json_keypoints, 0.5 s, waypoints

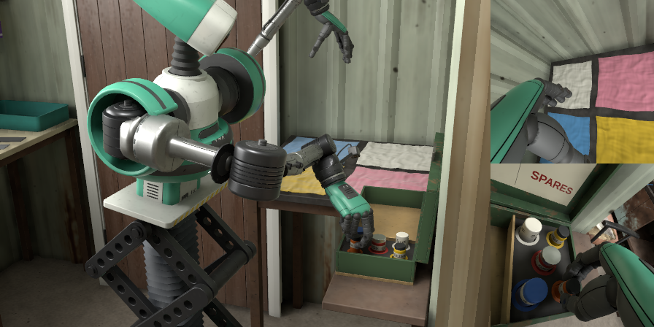R 438 59 857, -1 0 -100, 91 -42 -1, 14, tips 15 33 124, 24 62 125, 7 62 125, -11 42 56, -22 42 51. L 191 590 1172, -15 -13 -98, -76 -62 20, 96, tips 15 12 123, 21 -106 124, 4 -106 125, -13 -107 122, -28 -104 102. Base. Camera 770 -1115 1487, -43 83 -34, 89 45 -3
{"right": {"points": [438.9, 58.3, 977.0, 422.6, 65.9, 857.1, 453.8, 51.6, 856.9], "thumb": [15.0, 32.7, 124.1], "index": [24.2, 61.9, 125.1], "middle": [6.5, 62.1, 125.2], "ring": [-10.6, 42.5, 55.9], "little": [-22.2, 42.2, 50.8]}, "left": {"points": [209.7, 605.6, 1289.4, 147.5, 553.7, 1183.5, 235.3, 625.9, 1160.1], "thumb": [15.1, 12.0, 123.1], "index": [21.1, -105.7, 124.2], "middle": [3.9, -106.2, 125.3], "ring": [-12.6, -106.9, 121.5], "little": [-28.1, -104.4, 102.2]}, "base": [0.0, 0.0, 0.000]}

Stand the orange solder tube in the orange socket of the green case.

{"right": {"points": [439.1, 58.0, 967.5, 429.4, 62.7, 847.6, 447.8, 54.2, 847.5], "thumb": [16.3, 44.9, 120.6], "index": [23.1, 56.2, 123.5], "middle": [6.0, 55.9, 123.1], "ring": [-10.3, 42.3, 56.2], "little": [-21.8, 42.2, 50.7]}}
